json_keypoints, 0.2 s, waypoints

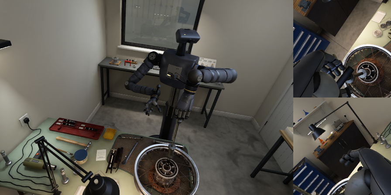R 501 44 443, 57 78 -25, 81 -59 0, 75, tips 15 2 124, 24 92 126, 6 92 125, -10 41 65, -22 39 59. L 622 249 616, -34 -1 -94, -94 -2 34, 37, tips 17 -23 124, 20 -78 126, 3 -72 125, -12 -69 121, -27 -71 110. Base. Camera 1359 404 1157, -75 -38 -54, -51 85 11
{"right": {"points": [432.5, -49.4, 473.7, 462.3, 72.4, 443.1, 539.1, 16.6, 443.2], "thumb": [15.0, 1.8, 124.2], "index": [23.6, 91.8, 125.8], "middle": [6.1, 91.7, 125.1], "ring": [-9.8, 40.7, 65.5], "little": [-21.5, 39.3, 59.3]}, "left": {"points": [662.9, 250.1, 728.9, 595.1, 248.2, 625.8, 649.1, 249.6, 606.3], "thumb": [16.8, -22.8, 123.8], "index": [20.1, -78.2, 125.5], "middle": [3.2, -72.0, 125.1], "ring": [-12.3, -69.2, 120.9], "little": [-26.9, -70.7, 109.7]}, "base": [0.0, 0.0, 0.000]}

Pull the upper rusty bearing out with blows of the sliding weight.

{"right": {"points": [432.7, -49.2, 473.6, 462.6, 72.5, 443.0, 539.2, 16.9, 443.0], "thumb": [15.1, 1.9, 124.2], "index": [23.5, 92.0, 125.8], "middle": [6.0, 91.9, 125.1], "ring": [-9.9, 40.6, 64.9], "little": [-21.1, 39.2, 59.3]}, "left": {"points": [663.2, 250.7, 728.8, 592.9, 248.6, 626.6, 651.9, 250.3, 605.3], "thumb": [15.2, -18.5, 124.8], "index": [21.1, -76.6, 125.5], "middle": [3.7, -75.3, 124.6], "ring": [-12.3, -75.0, 120.9], "little": [-27.0, -78.0, 109.7]}}
